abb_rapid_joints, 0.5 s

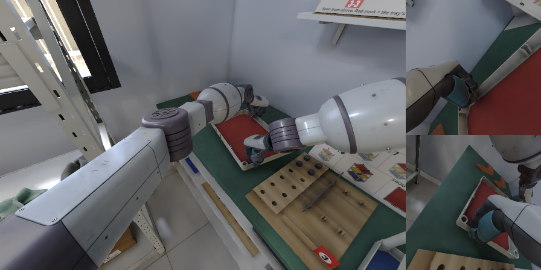R joints -37 130 39 127 45 -49 72, 623 -223 71, -4 -20 -98, 94 32 -10, 0, tips 22 48 153, 30 66 154, 6 66 154. L joints 102 -12 -84 30 91 -32 -42, 964 -319 72, 36 -8 -93, -33 92 -21, 0, tips 22 -49 153, 34 -66 155, 9 -67 154. Torso joints 451. Base. Head -1 42. Camera 214 -1 594, 74 -1 -67, -2 -100 0
T_ROB_R: MoveAbsJ [-37.3,129.6,38.6,126.6,45.4,-49.4,72.4], vmax, fine, tool0;
T_ROB_R: g_MoveTo 0.0;
T_ROB_R: Set_thumb [21.9,47.8,152.6];
T_ROB_R: Set_index [30.2,65.6,153.6];
T_ROB_R: Set_middle [5.9,65.6,154.1];
T_ROB_L: MoveAbsJ [102.3,-11.6,-84.2,30.2,91.0,-32.0,-41.7], vmax, fine, tool0;
T_ROB_L: g_MoveTo 0.0;
T_ROB_L: Set_thumb [21.5,-48.7,152.5];
T_ROB_L: Set_index [33.9,-65.6,154.5];
T_ROB_L: Set_middle [8.9,-67.3,153.9];
Set_torso [450.6];
Set_base [0.0,0.0,0.0];
Set_head [-0.9,42.0];

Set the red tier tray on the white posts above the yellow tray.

T_ROB_R: MoveAbsJ [-36.2,129.3,38.5,126.8,46.7,-49.2,71.6], vmax, fine, tool0;
T_ROB_R: Set_thumb [23.6,68.9,144.2];
T_ROB_R: Set_index [29.3,52.8,148.3];
T_ROB_R: Set_middle [6.4,58.1,150.6];
T_ROB_L: MoveAbsJ [102.9,-11.3,-84.5,31.0,90.4,-32.4,-40.5], vmax, fine, tool0;
T_ROB_L: Set_thumb [24.3,-69.8,144.2];
T_ROB_L: Set_index [31.3,-54.7,150.3];
T_ROB_L: Set_middle [8.1,-58.3,149.5];
Set_base [0.0,0.1,0.0];
Set_head [-0.8,42.0];
